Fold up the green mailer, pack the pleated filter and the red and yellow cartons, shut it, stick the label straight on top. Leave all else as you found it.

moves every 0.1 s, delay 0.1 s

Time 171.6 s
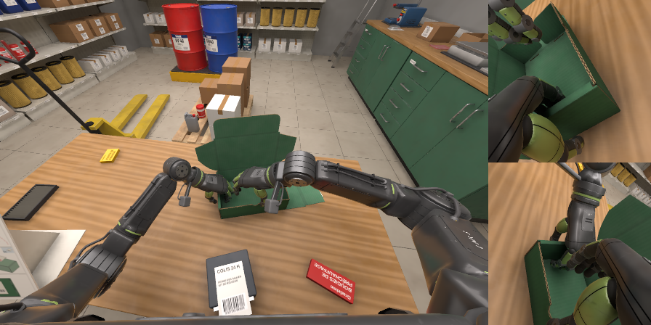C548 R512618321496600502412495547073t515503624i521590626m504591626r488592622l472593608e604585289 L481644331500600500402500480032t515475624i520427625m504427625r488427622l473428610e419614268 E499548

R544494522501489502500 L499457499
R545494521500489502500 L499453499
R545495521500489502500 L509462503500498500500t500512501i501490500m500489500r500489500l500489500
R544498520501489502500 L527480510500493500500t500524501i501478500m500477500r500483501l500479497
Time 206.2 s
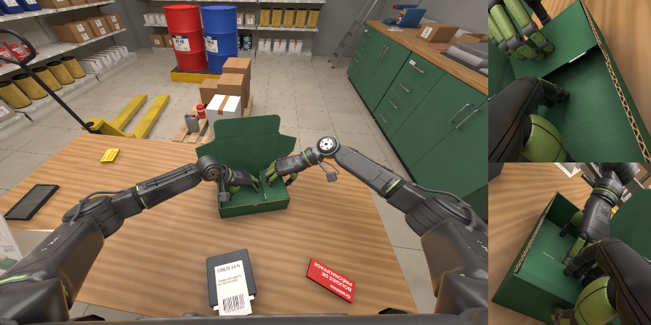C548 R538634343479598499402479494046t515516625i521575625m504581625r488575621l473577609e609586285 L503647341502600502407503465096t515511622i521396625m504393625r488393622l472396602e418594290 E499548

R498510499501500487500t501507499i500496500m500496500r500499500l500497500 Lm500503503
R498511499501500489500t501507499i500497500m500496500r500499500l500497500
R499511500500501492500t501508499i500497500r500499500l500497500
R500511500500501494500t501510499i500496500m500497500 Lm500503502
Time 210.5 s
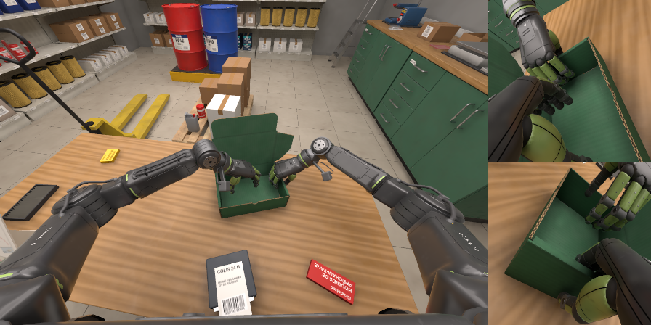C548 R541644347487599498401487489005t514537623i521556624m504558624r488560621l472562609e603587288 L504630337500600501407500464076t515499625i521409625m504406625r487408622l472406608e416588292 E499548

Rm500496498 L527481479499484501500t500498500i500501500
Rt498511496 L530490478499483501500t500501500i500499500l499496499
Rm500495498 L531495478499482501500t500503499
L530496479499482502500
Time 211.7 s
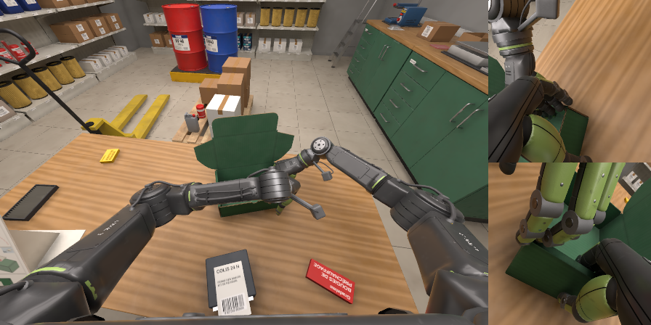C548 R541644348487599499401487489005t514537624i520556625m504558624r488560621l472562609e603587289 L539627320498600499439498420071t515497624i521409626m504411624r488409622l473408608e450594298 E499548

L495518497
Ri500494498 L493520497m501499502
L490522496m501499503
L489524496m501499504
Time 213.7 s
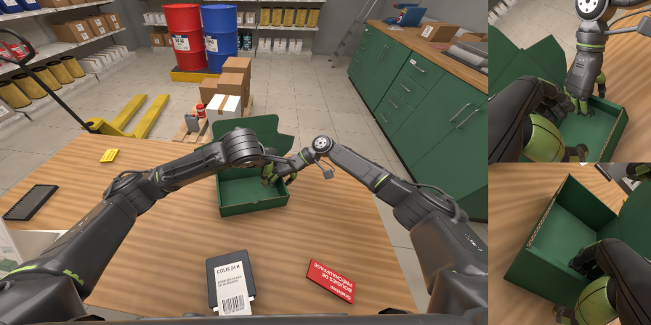C548 R541639347487599499401487489038t515520624i521574625m504574625r488574621l472576609e604586288 L522602330513599494462500408044t515483624i521423626m504424625r488424622l472422609e438587301 E499548

R501456499500501500500t500495500i500504500m500504500r500505500l500505500 L471461520497486493500t500496500i500502500m500502500
R506469499497506502500t500484500i500516500m500516500r500516501l501513500 L471461519498487493500t500506501i500496501m500500501
R513483501493512503500m500516500r500516500l501513500 L471460520498486493500i500493501
R517491501491514504500 L473461521498486492500
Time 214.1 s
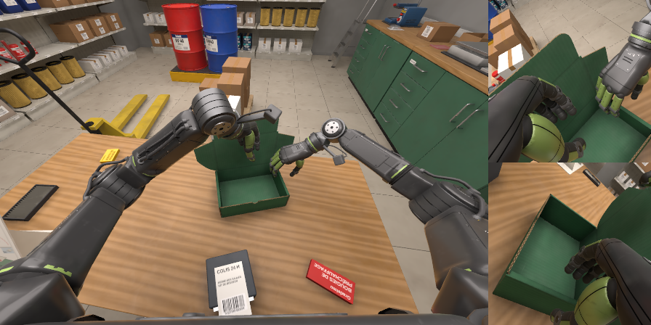C548 R542624347485599498401485493050t515514624i521580625m504579625r488580622l472582609e609579288 L512587338524597494479499402033t515475624i521428625m504426625r488424622l472422609e431581302 E499548

R518492501491515505500l500503499 L475463522497486492500e490482504
R518492501491515505500r500501500l499503499 L486469528497486492500
R517491501492515504500 L500476535498485492500
R517492501492515504500 L515488537498486493500e520483510
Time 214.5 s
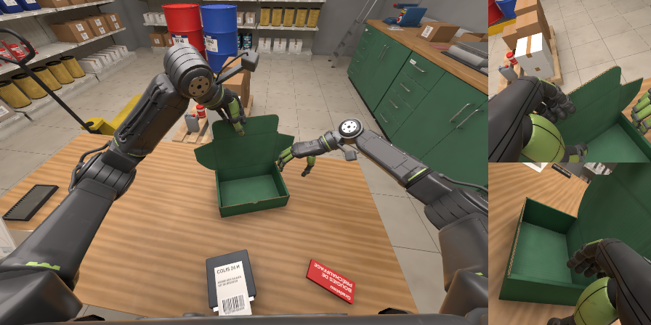C548 R551620348476596488404479520072t515503624i521590625m504590625r488591621l472592608e614578284 L503570351538592497503496400041t515481624i521425626m504425626r488424622l472422609e429574304 E499548

R518492500492515505500 L524499535498488494500e517479509
R518492500491515505500 L526513525499492496500e513485506
R517491501491515504500 L522524512e511500502
R515492502491514504500 L518532504501499499500
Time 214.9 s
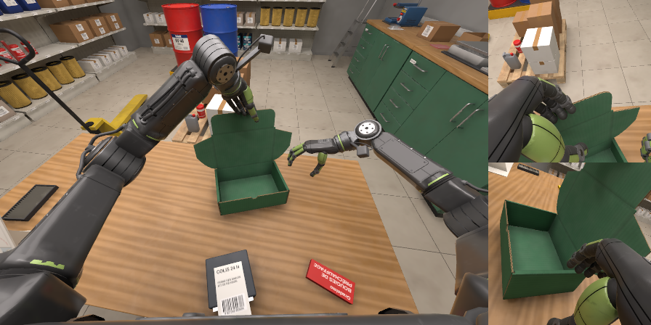C548 R558616348466592482413477544072t515503624i521590625m504590625r488591621l472593608e618577278 L512571364545589501517492402041t515481624i521425626m504425626r488424622l472422609e436566308 E499548

R515491503492515504500 L518535500
R513492505492515504500 L517534499
R512491508492515504500e504494497 L516533499t500494500i500505500m500505500r500505500l500506500
R509491512491514504500e501494501 L510520499m500506500
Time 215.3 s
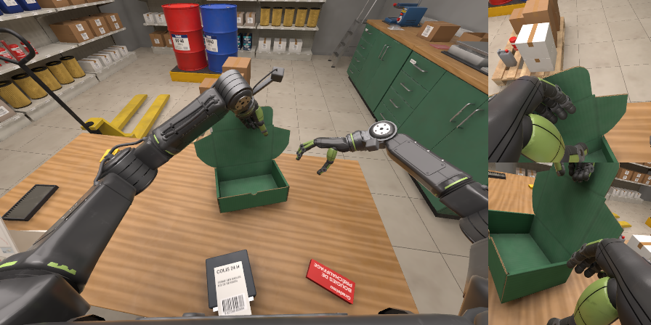C548 R564613350455587479427478565072t515503624i521590625m504590625r488591621l472593608e622575274 L521586366545589501517492402041t515481624i521425626m504425626r488425622l472422609e440573307 E499548

R505490516491514504500 L503507499t500494500i500506500m500506500r500505500l500506500
R500491521491515504500 Lt500495500i500506500m500506500r500505500l500505500
R496490527492515504500 Lt500496500i500506500m500506500r500505500l500505500
R494490530492515504500 Lt500496500i500506500m500506500r500505500l500505500
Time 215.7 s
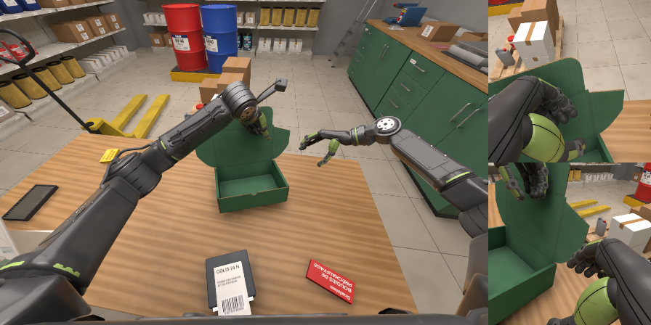C548 R566609357446582478443484580072t515503624i521590625m504590625r488591621l472593608e621573276 L522590366545589501517493402027t515475624i521432626m504432626r488431622l472429609e442575306 E499548

R493489531492515504500 Lt500496500i500506500m500506500r500505500l500505500
R494490532491515504500 Lt500496500i500506500m500506500r500505500l500505500
R493490532491515504500 Lt500496500i500506500m500506500r500505500l500505500
R493489531492515503500e482492521 Lt500495500i500506500m500506500r500505500l500505500
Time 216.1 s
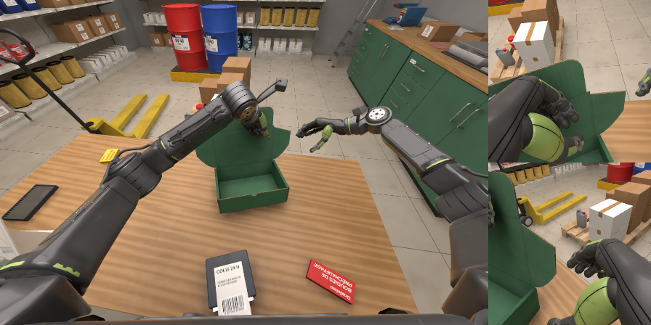C548 R564605373435574481466494594072t515503624i521590625m504590625r488591621l472593608e615573284 L523590366545589501518493402013t516469625i521440626m504441626r488438622l472437609e442575306 E499548

R493489529492514503500e482489520 Lt499495500i500506500m500506500r500505500l500505500
R496492519495509502500 Lt499495500i500506500m500506500r500506500l500505500
Lt500495500i500505500r500506500l500505500
Lt500495499m500502499r500506500l500505500
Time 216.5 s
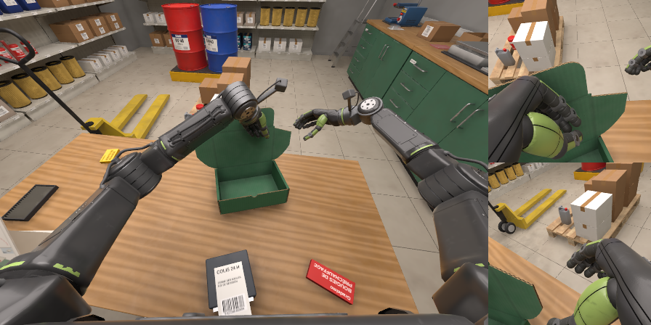C549 R562602384429569485481502598072t515503624i521590625m504590625r488591621l472593608e609569292 L523590365545589501518493402001t515463625i521447626m504449626r488445622l472443609e442575306 E499548

R499499498501501500500 Lt500494500
L499501498t500496499i500503499m500501499
L498503499t502485494i499509496m500504498
Lt501492497i499505498m500502499
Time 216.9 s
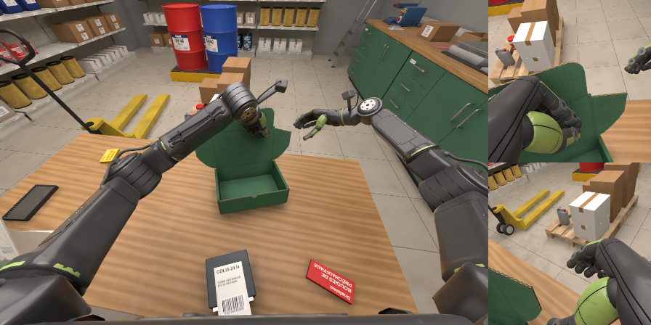C548 R561602384429569486482501598072t515503624i521590625m504590625r488591621l472593608e609569292 L523591365545589501517493402000t515460625i521450626m504450625r488449622l472447609e442576306 E499548

Lt501497499i500501499m501500500
Lm500499500
R499498498
Lt501497499
hold
Li500499500
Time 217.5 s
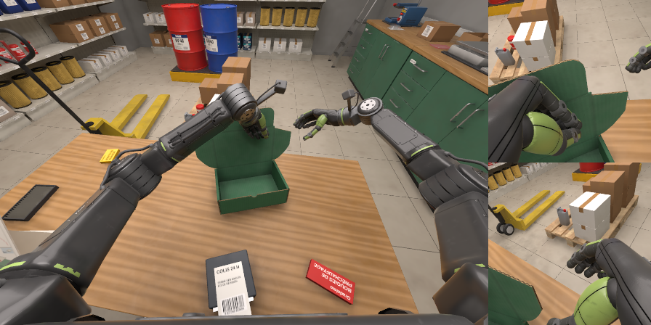C548 R561602384429569486482501598072t515503624i521590625m504590625r488591621l472593608e609569291 L522591365545589501517493402000t514461624i521452625m504450624r488449622l472447609e442576306 E499548

R498498497 L498499499t501496498i500499500
hold
hold
hold
L500498492
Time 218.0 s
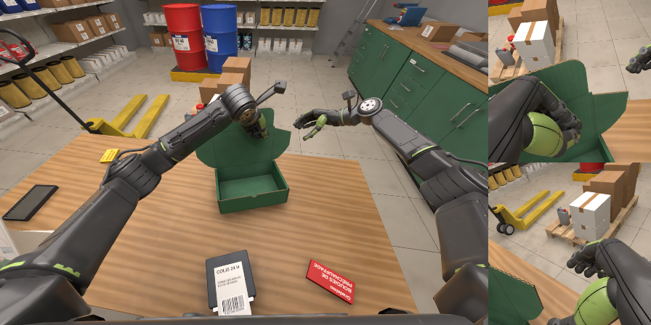C548 R561602383429569486482501598072t515503624i521590625m504590625r488591621l472593608e609569291 L522591365545589501517493402000t514461624i521452625m504450624r488449622l472447609e441576306 E499548

L501497485t501499500i501495501m500498501r500498500l500498500
L501497483t500503500i501491501m500494501r500494500l500494500
L501496482t500505500i501490501m500492501r500492500
L499492481t500517500i500480500m500486500r500486500l500483500
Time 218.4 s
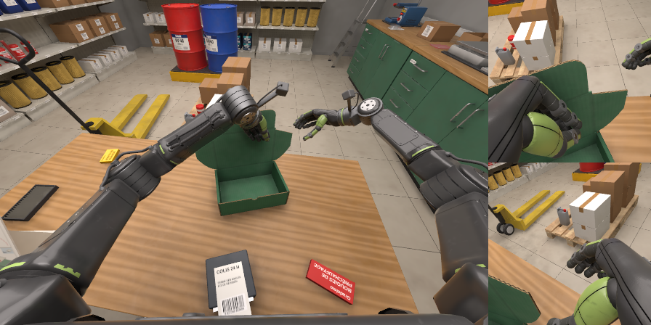C548 R561602383429569486482501598072t515503624i521590625m504590625r488591621l472593608e609569291 L523591362545589502517493402000t514461624i521451625m504450625r488448622l472446609e441577305 E499548

L497487481t501525500i500471500m500476500r500476500l500480501
L493482482i499478499l500483501e494492502
L490478483i499489499m500485500l501488499e492488503
L489476484t500504500r500495500l500493499e489481504
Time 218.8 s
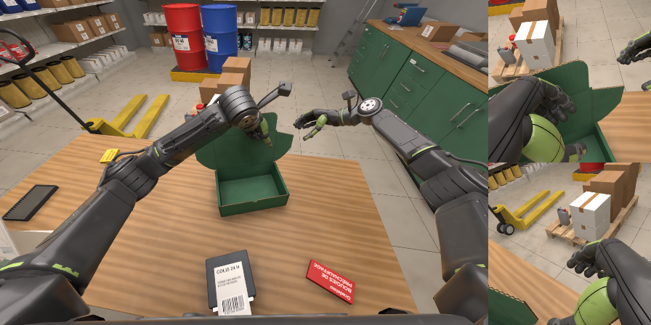C548 R561602383429569486482501598072t515503624i521590625m504590625r488591621l472593608e609569291 L522586353546589502518493402045t515484624i522421626m504426625r488424622l472424610e439576305 E499548

L489477486t500500501r500498500e489479504
L493485491e495486503
L497495496
hold
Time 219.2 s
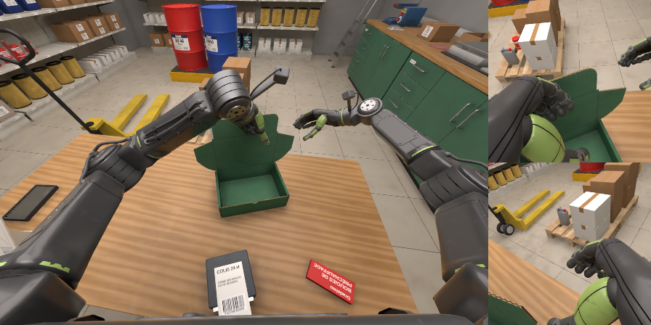C548 R561602383429569486482501598072t515503624i521590625m504590625r488591621l472593608e609570291 L518578348546589502518493402053t515487624i521419625m504420625r488420622l472417609e434570307 E499548

L499499499500500500500
L499495499t500495500i500505500m500505500r500505500l500505500
L496477499500499498500
L493459502500499497500i500505500
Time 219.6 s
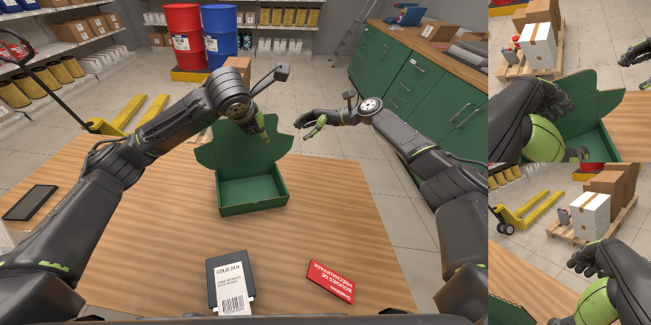C548 R561602383429569486482501598072t515503624i521590625m504590625r488591621l472593608e609569291 L518576348546589501518492402047t515485625i521422625m504422625r488422622l472420609e434569307 E499548

L491459509499500498500t501492499i500503500
L489470516498500499500t500500499i500501500
L484485525499500499500t500501500
L481498532
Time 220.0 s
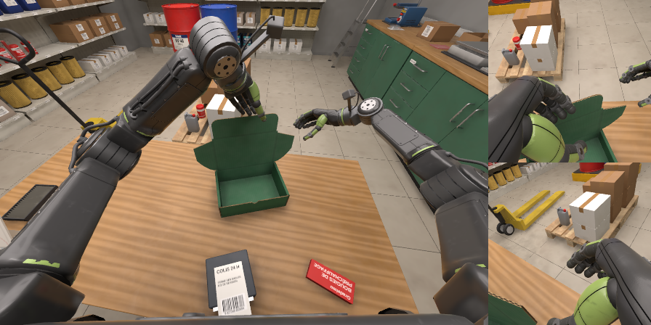C548 R561601384429569486482501598072t515503624i521590625m504590625r488591621l472593608e609569291 L515562352548588500518490402039t515479624i521425625m504424625r488424622l472422609e435561309 E499548

L485510530
L493518524
L504525513e502510499
L513530503
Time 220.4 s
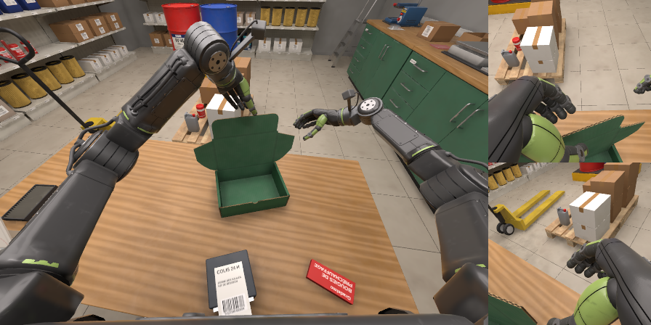C548 R561602383429569486482501598072t515503624i521590625m504590625r488591621l472593608e610569291 L510566366549587500518490402042t515482625i521425625m504424625r488424622l472422609e434562308 E499548

L517531498
L518531498
L517531499
L515530499
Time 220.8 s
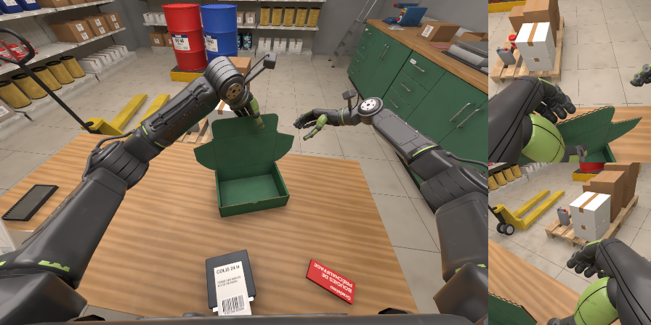C548 R561601383429569486482501598072t515503624i521590625m504590625r488591621l472593608e609569291 L517580366548587500518490402042t515482625i521425625m504424625r488424622l472422609e437568307 E499548

L509518498
hold
Lt500494500i500505500m500505500r500506500l500505500
hold
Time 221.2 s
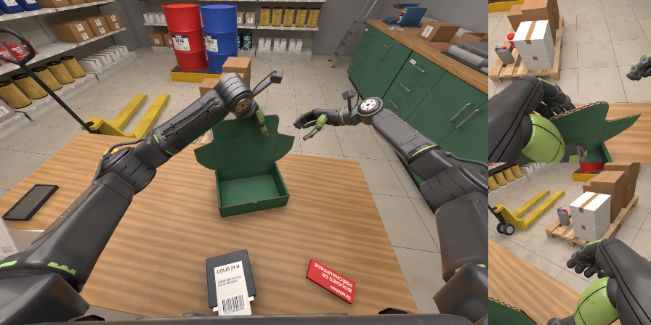C548 R561601384429569486482501598072t515503624i521590625m504590625r488591621l472593608e610569291 L521586366548588501518491402042t515482625i521425625m504425625r488424622l472422609e440572307 E499548

Li500505500m500505500r500506500l500505500
Lt500495500i500505500m500505500r500506500l501505500
R499499499 Lt500495500i500505500m500505500r500506500l501505500
Lt500495500i500505500m500505500r500506500l501505500
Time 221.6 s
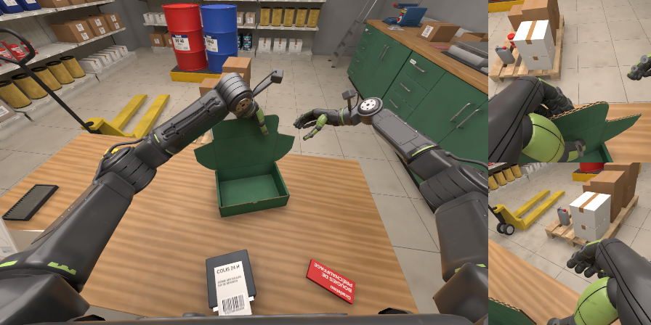C548 R561601384429569486482501598072t515503624i521590625m504590625r488591621l472593608e609569291 L521586366547588501518491402028t515475625i521432625m504432625r488433622l472429609e440572307 E499548

Lt500495500i500505500m500505500r500506500l500505500
Lt500495500i500505500m500505500r500506500l500505500
Lt500495500i500505500m500505500r500506500l500505500
Lt500495500i500505500m500505500r500506499l501505500
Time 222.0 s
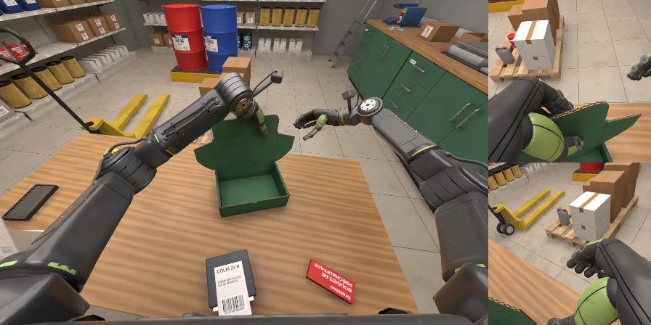C548 R561601384429569486482501598072t515503624i521590625m504590625r488591621l472593608e609569292 L521586366547588501518491402015t515469625i521438625m504438625r488440622l472436609e440572307 E499548

Lt500495500i500505500m500505500r500506499l501505500
Lt500494500i500505500m500505500r500506500l500505500
Lt500494500i500505500m500505500l500505500
Lt500494500i500506500m500505500r500499500l500505500
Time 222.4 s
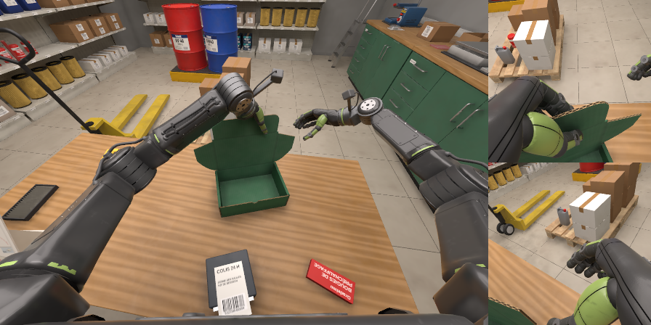C548 R561602384429569486482501598072t515503624i521590625m504590625r488591621l472593608e609569292 L521586366547588501518491402004t515463625i521444626m504444625r488447622l472442609e440572307 E499548

Lt500497499i500503500m500501500r500502499l501506500
Lt501483494i500507497m500503498r500503498
Lt503470485i499513493m501506496r501505498
Lt505461478i498518490m501509495r501506497l501502499
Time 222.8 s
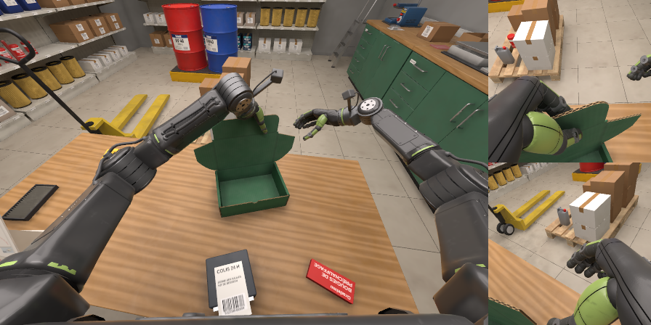C548 R561601384429569486482501598072t515503624i521590625m504590625r488591621l472593608e609569292 L521586366548588501518491402000t515462625i521448626m504446625r487447622l472448610e440572307 E499548

hold
L500502499i498519491m501510495l501503499
hold
hold
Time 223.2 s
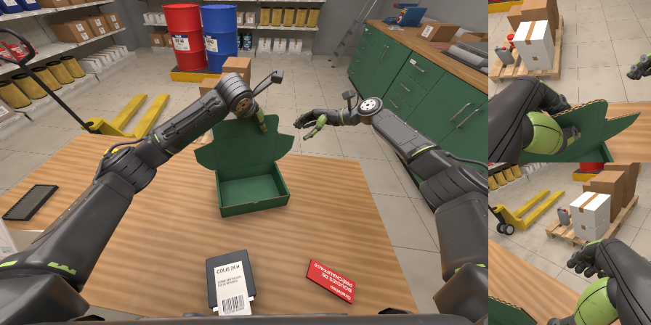C548 R561602384429569486482501598072t515503624i521590625m504590625r488591621l472593608e609569291 L521586366547588500518491402000t516459624i522448625m505447625r487447621l472448609e440572307 E499548

Li499521489l502502499
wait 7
L500502498
L500504498
L500506498
hold
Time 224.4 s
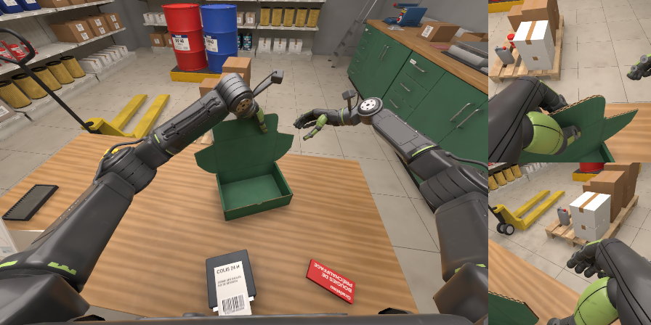C548 R561601384429569486482501598072t515503624i521590625m504590625r488591621l472593608e609569291 L521586366547588501518491402000t516459624i521447625m506447625r488448621l472450609e440572307 E499548

L500507499
hold
hold
R487500512499496499500
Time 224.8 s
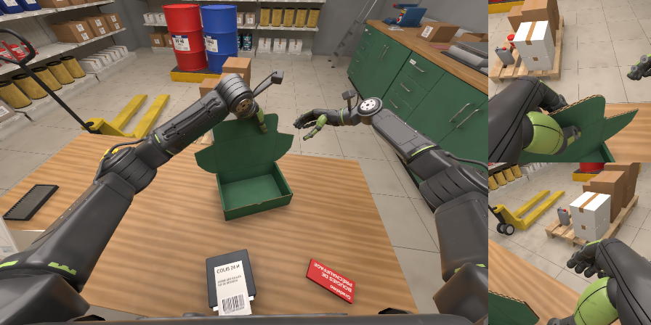C548 R561601384429569486482501598072t515503624i521590625m504590625r488591621l472593608e609569292 L521586367547588501518491402000t516459624i521447625m506447624r488448621l472450609e440572307 E499548

R474501523498493499500 Lt504464480r501503499
R463502515499494499500
R459504498500497499500
R472503486
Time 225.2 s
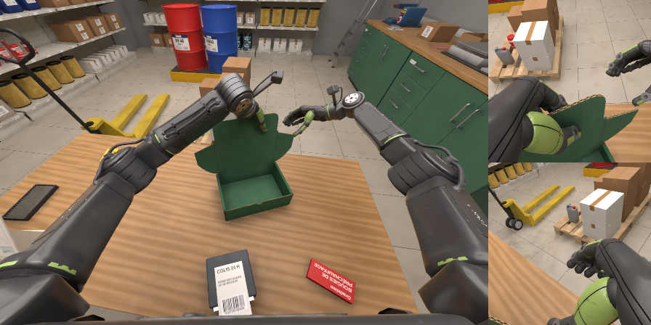C548 R550603389431570480475503597072t515503624i521590625m504590625r488591621l472593608e597568301 L521586367547588501518491402000t516459624i521447625m506447624r488448621l473450609e440572307 E499548

R492499481t500503500i500497500m500498500r500497500l500499500
R504498478t500506500m500499500l501497501e523500485
R504499476t501510500i500494500m500497500r500494500l500496501
R501499475t501517499i500490500m500494500l500495501
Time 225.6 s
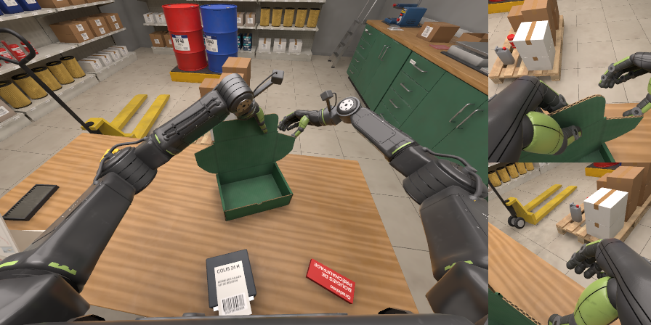C548 R546603382432570480475503597064t515510624i521587625m504589625r488589621l472591608e604570296 L521587367547588501518491402000t516459624i521447625m506447624r488448621l473450609e440572307 E499548

R498500474499500500500t501521497i500486499m500491499r500493500l500493501
R494499476t501523496i500485499m500489499
R491499478t500492501i500499500m500498500r500498500l500498500
R488498482t500484503m500498501r500496500l500497500
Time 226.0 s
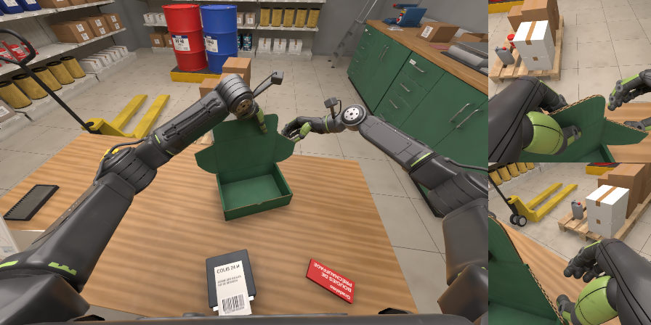C548 R545603371432570480475504597025t515535621i521572624m504579624r488582621l473584610e612571289 L521587367547588501518491402000t516459624i521447625m506447624r488448621l473450609e440572307 E499548

R487499485t500480504i500503501m500497501r500494500l499496500
R486499488t501484502l500496500
R486499491t502493501m500498500r500498500l500499500
R486499494t502501500r500496500l500494500
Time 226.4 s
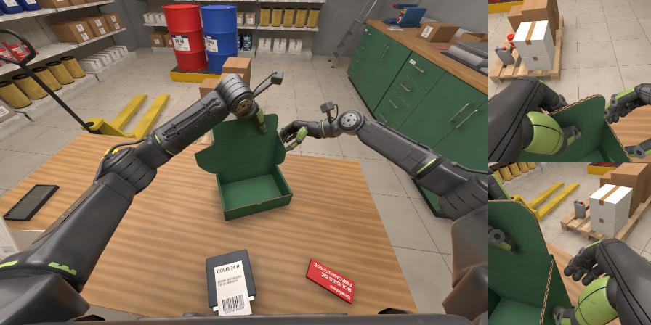C548 R540603366432570479475504597044t513516624i520575625m504576625r488576622l472580610e615570286 L521587367547588501518491402000t516459624i521447625m506448624r488448621l473450609e440572307 E499548

R487499496t503515498i500495499m500498499r500495500l500493500
R486499496t504530493i500487497m500494498
R486499497t505540486i500480495m500490497e497497504
R486499497
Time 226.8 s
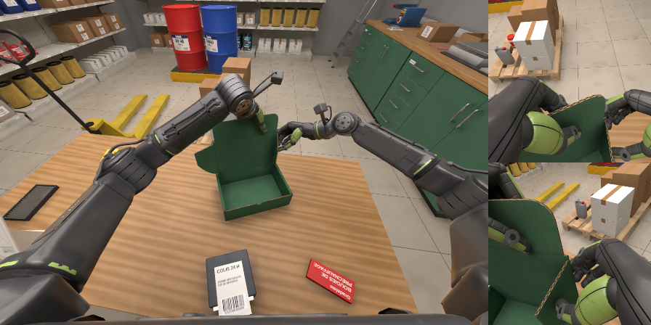C548 R535603364432570480475504597025t514533622i520573625m504574624r488571622l472573610e615570286 L521587367547588501518491402000t516459624i521447625m506448624r488449621l473450609e440572307 E499548

R486499497t504521491i500480495m500489498r500496500l500496500
R485499497t503510496i500479494m500488498r500494500l500495500 Lt504463479i498519491m499508496r500503498
R486499498i500479494m501489498r500494500l500494500
R487499498t503509496i500480494m501490497r500495500l500495500
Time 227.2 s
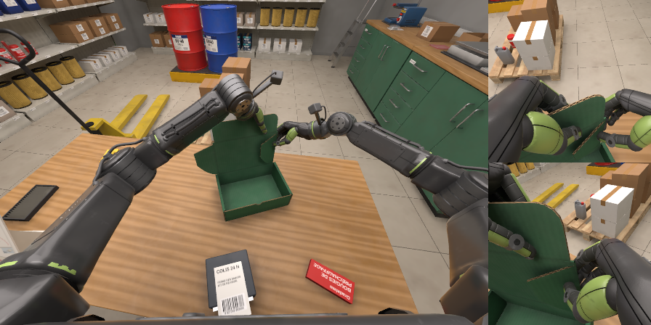C548 R532603365432570481476503597000t515550616i520565623m504566623r488567622l472569610e613570287 L520587366547588500518491402000t516459624i522447625m505448624r488449621l473450608e439572307 E499548

R487499498t503511496m501492498r500496500l500496500 L501506499
R487499499t503513495i500483495l500497500
R487499499t504515493m500493498r500497500l500497500
R487500499t504518491i500483494m500493498
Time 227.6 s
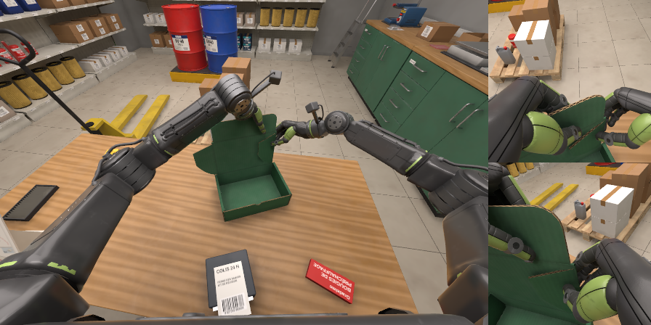C548 R531603366432570481476504597000t514548618i520561624m504562623r488562622l472564610e612570289 L520587367547588501519491402000t516459624i523447625m504448624r488448621l472450609e439573307 E499548

R488500500m500492498r500497500l500498500
Rr500495498
R489500498
Rt505519490r500495498
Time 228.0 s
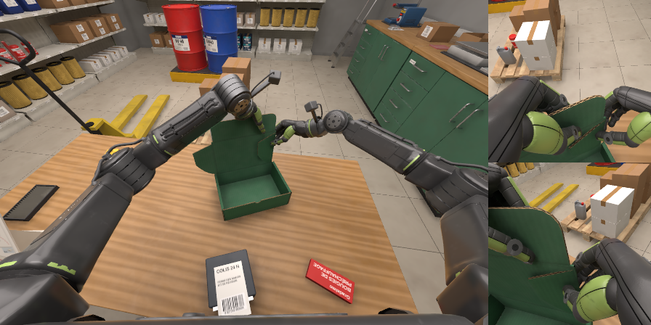C548 R531603367432570481476504597000t514547619i520560624m504561624r487559621l472562610e611570290 L519587367547588501519491402000t516459624i523447625m504447625r488448621l472450609e439573307 E499548

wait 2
R494500498500499500500 L502503497500500499500
R498499499500500500500 L500501498500500500500
R499499497500503500500 L499500498500503499500
R498499494500506500500t504521489i500482493m500491496l500498500 L499500496500506499500
